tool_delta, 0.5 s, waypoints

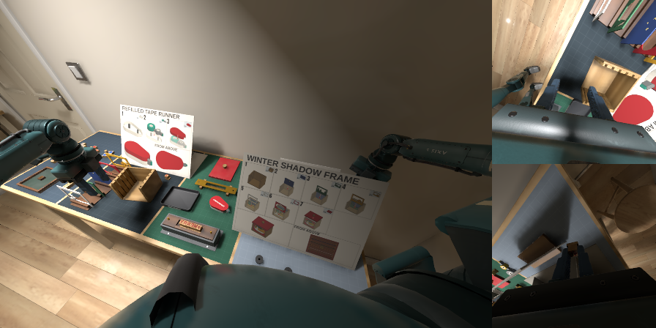R 413 503 403, -22 98 -2, 72 15 -68, 15. L -501 432 359, 0 100 -1, 0 1 100, 54. Base. Head -17 43. Camera 609, 0 68 73, 100 0 0

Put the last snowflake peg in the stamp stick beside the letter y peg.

R506444370500501471494 L500500500 B500500500
